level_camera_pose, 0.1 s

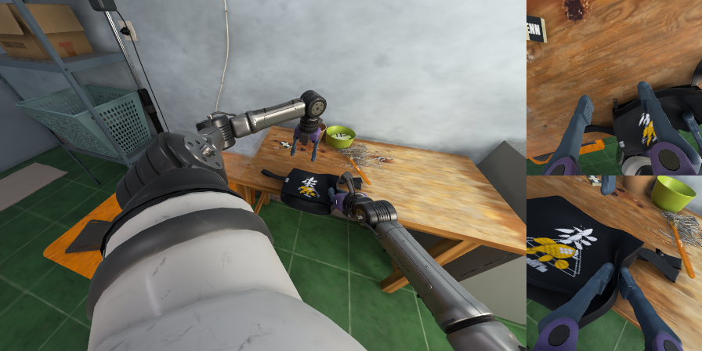R 259 481 421, -7 55 84, 100 0 8, 5. L 164 431 584, 3 100 5, 91 0 -42, 72. Camera 505, 0 69 73, 100 0 0
R565620355493555584600500508005 L541608396503600505591500458072

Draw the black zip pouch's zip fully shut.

R565620355493555583600500508007 L539611393501600503593500463032
